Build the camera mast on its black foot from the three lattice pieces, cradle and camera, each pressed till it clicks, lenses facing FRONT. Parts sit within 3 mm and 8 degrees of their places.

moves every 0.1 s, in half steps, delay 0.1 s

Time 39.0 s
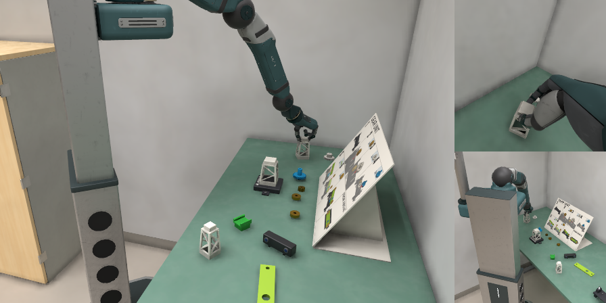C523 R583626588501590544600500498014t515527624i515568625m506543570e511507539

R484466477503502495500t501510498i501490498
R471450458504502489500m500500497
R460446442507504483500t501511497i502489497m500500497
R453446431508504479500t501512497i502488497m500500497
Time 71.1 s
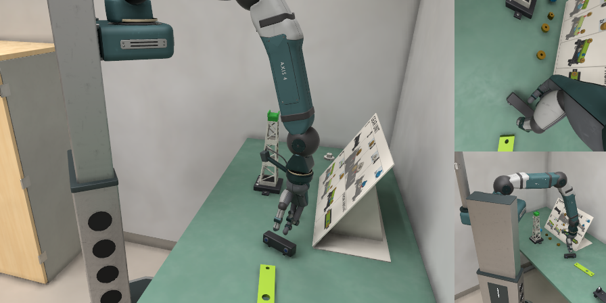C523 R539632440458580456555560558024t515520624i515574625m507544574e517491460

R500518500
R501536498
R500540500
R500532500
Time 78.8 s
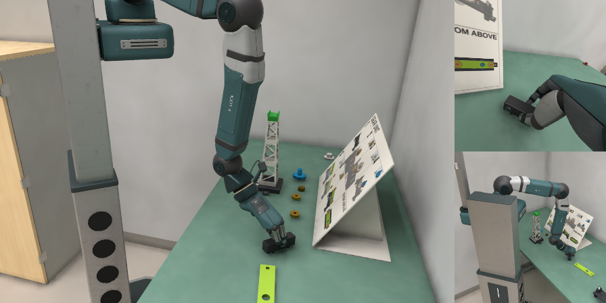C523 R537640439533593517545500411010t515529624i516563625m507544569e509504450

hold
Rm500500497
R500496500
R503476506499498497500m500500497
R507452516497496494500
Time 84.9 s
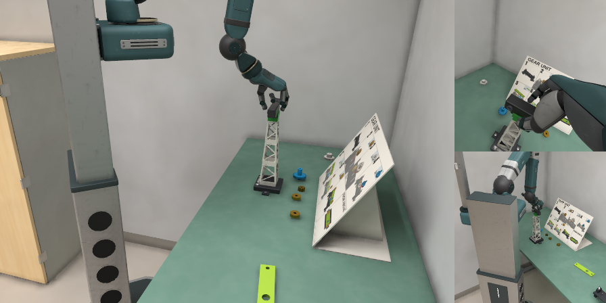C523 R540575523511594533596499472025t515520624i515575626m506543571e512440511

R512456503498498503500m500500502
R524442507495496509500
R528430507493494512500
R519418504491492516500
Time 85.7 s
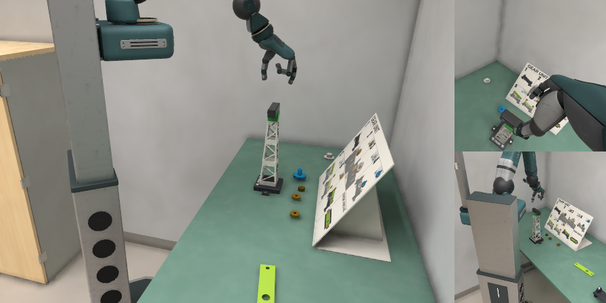C523 R540552523495596527597511478043t515507624i515587626m506543574e489417508

R461508491497496510500
R480508495497498505500
hold
hold
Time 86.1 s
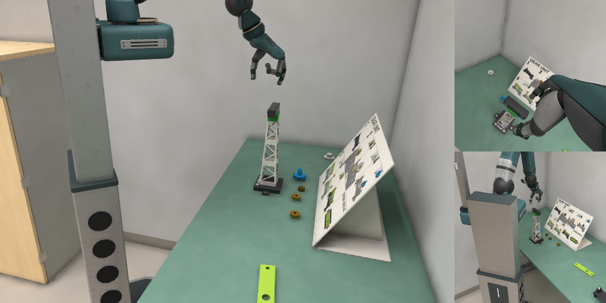C523 R533553521490596524597515480043t515507624i515587626m506543574e485414507

hold
hold
hold
hold
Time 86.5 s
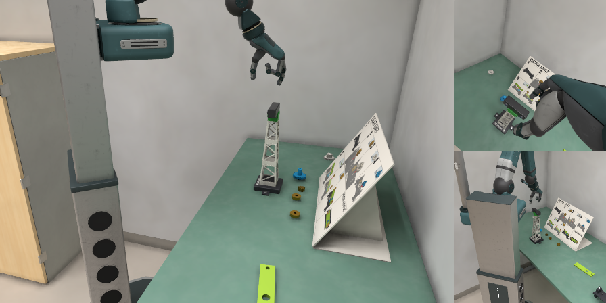C523 R533553521489596524597515480043t515507624i515587626m506543574e485414507

hold
hold
hold
hold
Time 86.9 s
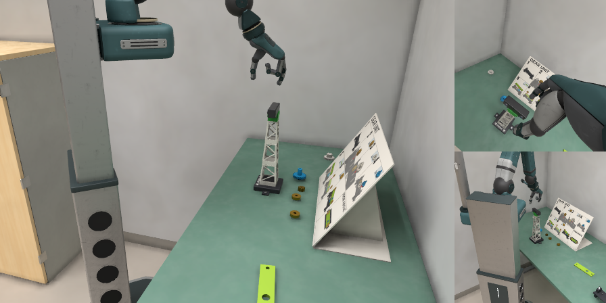C523 R533553521489596524597515480043t515507624i515587626m506543574e485414507

done
